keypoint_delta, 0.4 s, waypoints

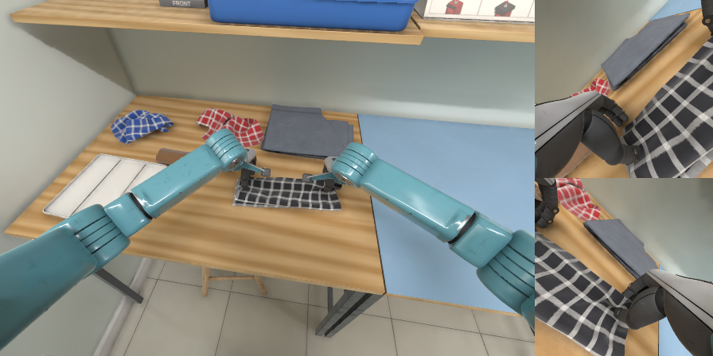R 168 526 425, 0 100 -1, 16 1 99, 1, tips 16 42 122, 22 58 125, 4 58 125. L -56 535 466, -1 100 -3, -15 -3 -99, 49, tips 15 -15 124, 21 -79 125, 4 -79 125. Base. Head 9 49. Camera 1333, 0 75 66, 100 0 0

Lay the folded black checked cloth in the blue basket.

R500500500501500504499500496t501515494i499487495m501493497 L500506500499500495500500504t500501501i500500500m500500500 B500500500
